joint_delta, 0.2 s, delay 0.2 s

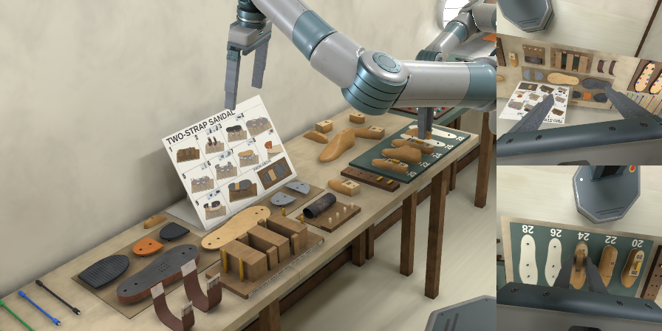R joints 69 65 -97 141 -116 81 -83, 365 -297 66, 0 -1 -100, 32 95 0, 28. L joints 115 60 -84 82 -85 108 -157, 623 500 490, 20 0 -98, 0 100 0, 128. Torso joints 748. Base. Camera -22 1701 1001, 42 -78 -46, -89 -44 -8

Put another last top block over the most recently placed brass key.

R485488495508481501522497 B500500500
